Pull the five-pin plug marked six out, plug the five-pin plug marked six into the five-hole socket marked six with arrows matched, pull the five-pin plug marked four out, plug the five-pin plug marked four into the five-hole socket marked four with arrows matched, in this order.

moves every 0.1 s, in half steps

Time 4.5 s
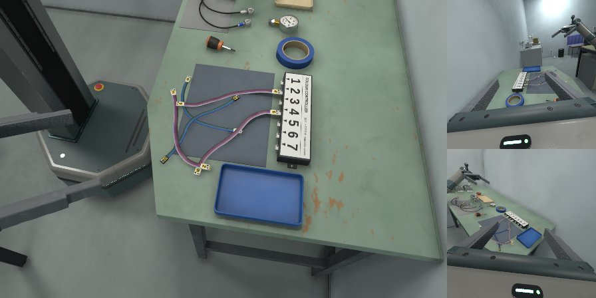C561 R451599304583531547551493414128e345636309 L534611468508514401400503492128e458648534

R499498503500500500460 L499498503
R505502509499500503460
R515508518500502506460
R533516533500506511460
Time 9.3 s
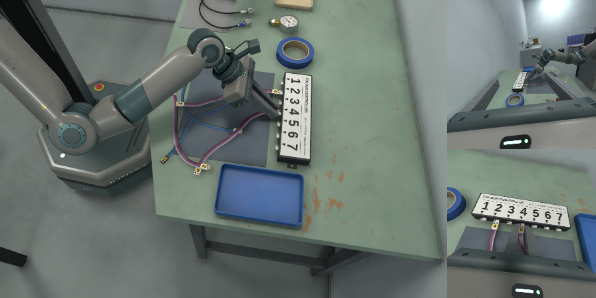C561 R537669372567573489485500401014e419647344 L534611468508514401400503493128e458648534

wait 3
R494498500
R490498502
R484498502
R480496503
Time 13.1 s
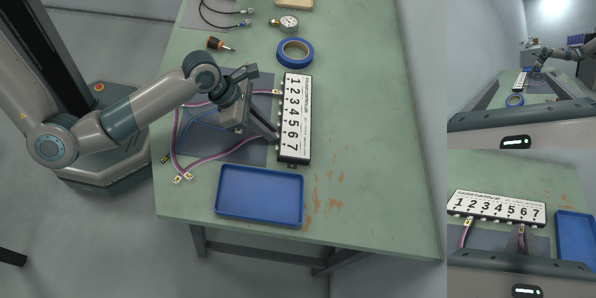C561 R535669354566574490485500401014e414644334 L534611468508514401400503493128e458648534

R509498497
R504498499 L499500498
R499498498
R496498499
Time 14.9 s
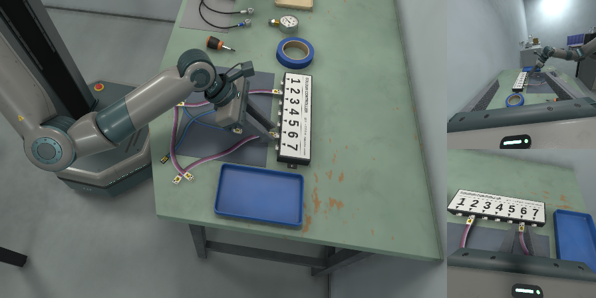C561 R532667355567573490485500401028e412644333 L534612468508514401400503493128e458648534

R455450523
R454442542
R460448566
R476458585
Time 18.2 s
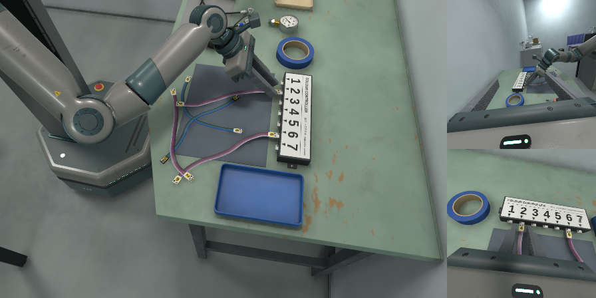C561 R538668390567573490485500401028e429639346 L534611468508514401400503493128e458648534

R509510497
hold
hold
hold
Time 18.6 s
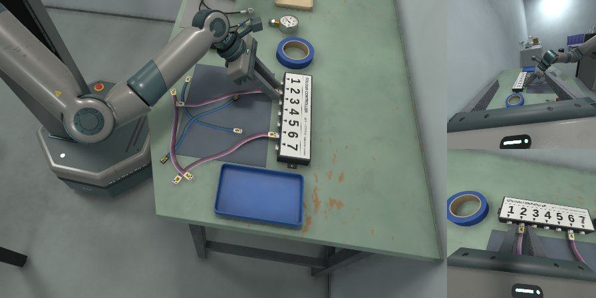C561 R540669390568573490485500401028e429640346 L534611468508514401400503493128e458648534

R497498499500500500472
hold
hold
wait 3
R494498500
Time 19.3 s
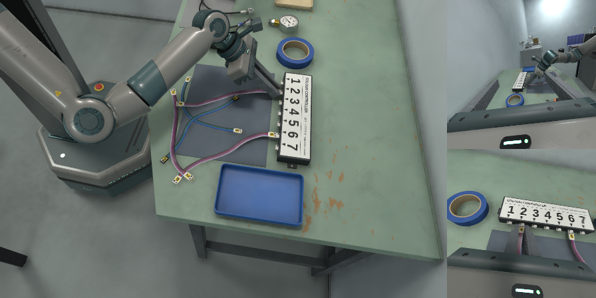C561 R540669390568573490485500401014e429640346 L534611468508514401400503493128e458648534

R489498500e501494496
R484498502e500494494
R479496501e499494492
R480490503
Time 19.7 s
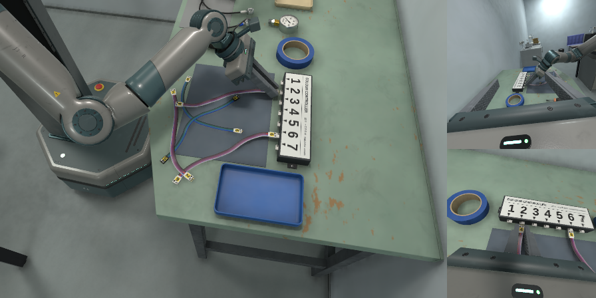C561 R538669390568573490485500401014e428639345 L535611468508514401400503493128e457648534

R485478501
R492462496
R491448486
R488446466
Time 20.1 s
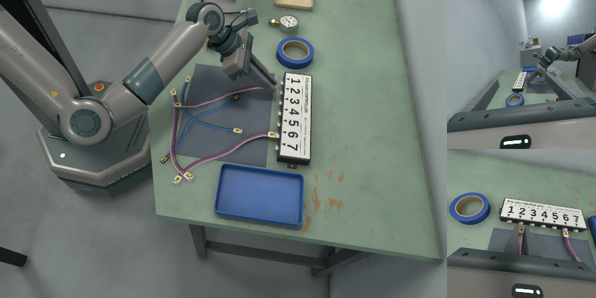C561 R537665390568573490485500401014e428638343 L534611468508514401400503493128e457648534

R486454443
R484476427
R484496421
R487518430
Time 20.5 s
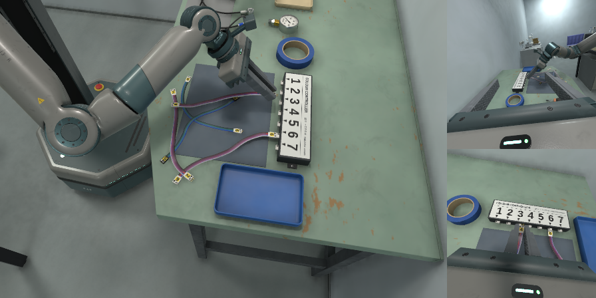C561 R534660378568573490485500401014e425635336 L534611468508514401400503493128e458648534

R491536446
R497544467
R498542484
R500534494
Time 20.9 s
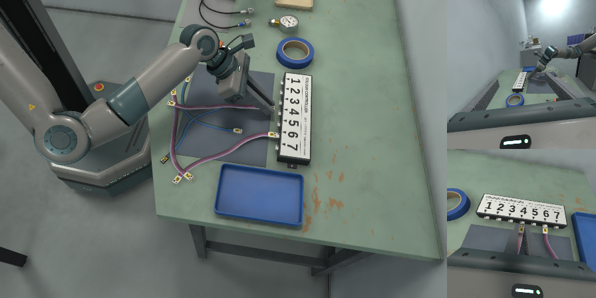C561 R534667373568573490485500401014e420636332 L534611468508514401400503493128e457648534

R499522498
R502510499
R504504499
R506500498
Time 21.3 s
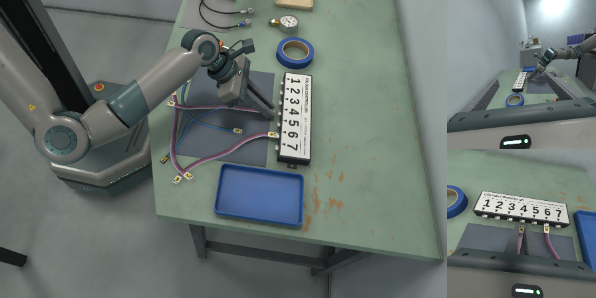C561 R535669373568573490485500401014e420637333 L534611468508514401400503493128e458648534

hold
R502498499
hold
hold
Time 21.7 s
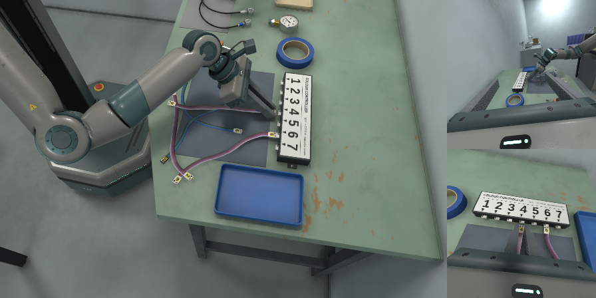C561 R535669372568573490485500401014e420637333 L534611468508514401400503493128e458648534

R500498500
R503498501
R504498501
R508498499
R512498498
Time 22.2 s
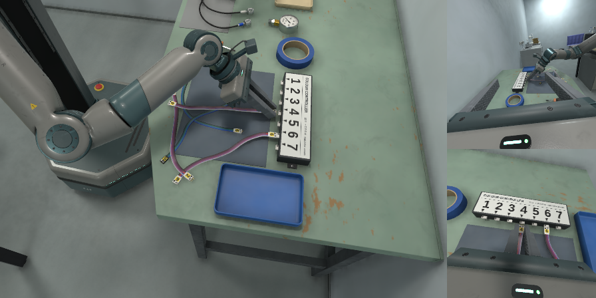C561 R536669373568573490485500401014e421637333 L534611468508514401400503493128e458648534

R516498496
R518498496
R522498496
R522498496
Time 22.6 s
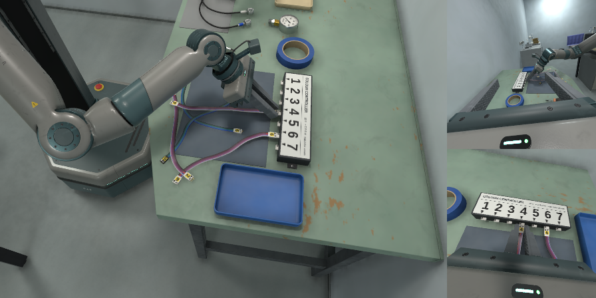C561 R537669372567574490485500401014e422636334 L534611468508514401400503493128e458648534

R516498496
R509498497
R504498499
R499498498
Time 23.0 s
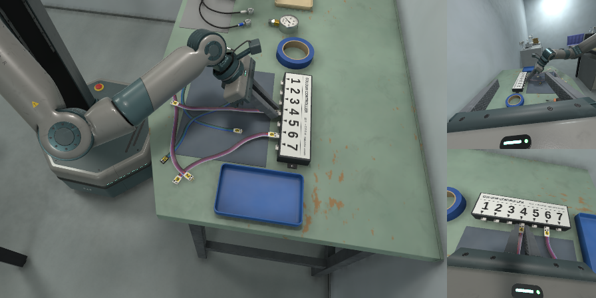C561 R537669372567574490485500401014e422636334 L534611468508514401400503492128e458647534

R496498499
hold
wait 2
R496496501
hold
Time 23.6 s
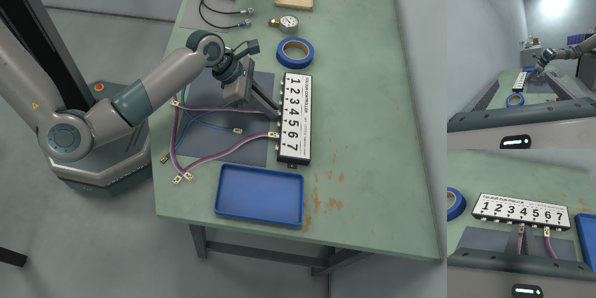C561 R537669372568573490485500401014e421637334 L535611468508514401400503492128e458648534

R496496501500500500514
hold
hold
hold
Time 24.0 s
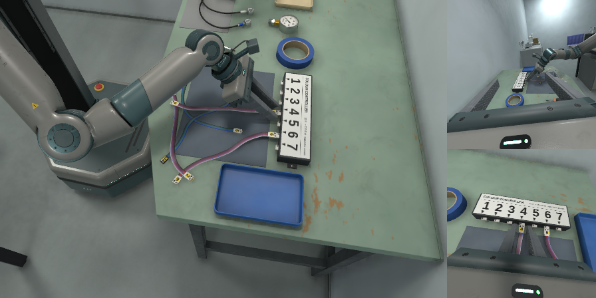C561 R537669372568573490485500401028e421637334 L534611468508514401400503493128e457648534

R496496499
R489488500
R477474502
R463456505
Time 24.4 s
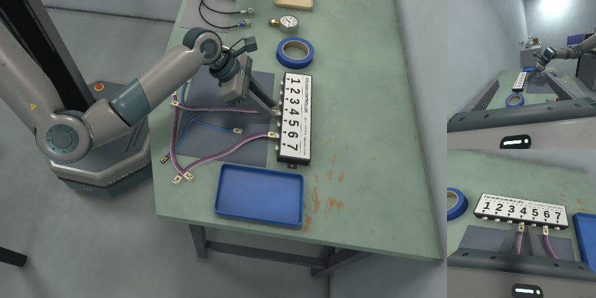C561 R535667373568573490485500401028e421637333 L534611468508514401400503493128e457648534

R453438506
R447424507
R445416507
R448414508
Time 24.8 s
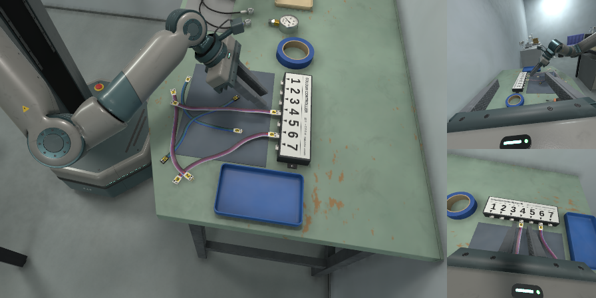C561 R527655374568573490485500401028e419634329 L534611468508514401400503493128e458648534

R456422508500502500540
R466438506500502500540
R478458504500500500540
R488478502501500502540
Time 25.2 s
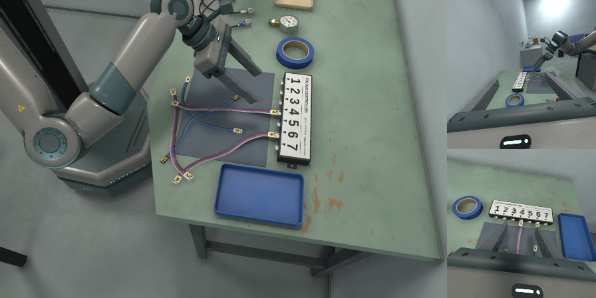C561 R522646375568572489484500401091e420631327 L534611468508514401400503493128e458648534

R494490500501500502540
R498496501500500500523
hold
R498498501
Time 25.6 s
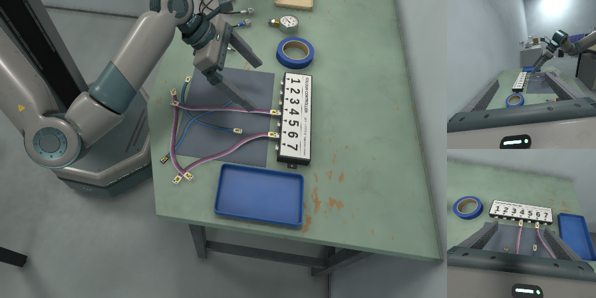C561 R522645375568573490484500401128e421631327 L534611468508514401400503493128e458648534

hold
hold
hold
hold
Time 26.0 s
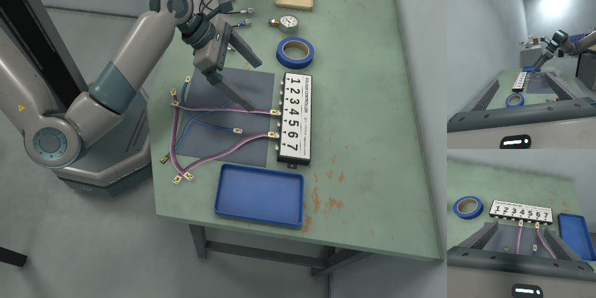C561 R522645375568573490484500401128e421631327 L534611468508514401400503493128e458648534

hold
hold
hold
hold
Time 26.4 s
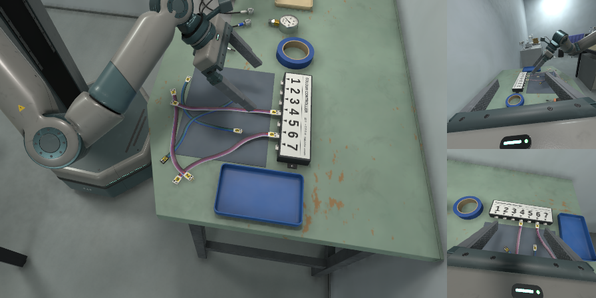C561 R522645375568573490484500401128e421631327 L534611468508514401400503493128e458648534

done
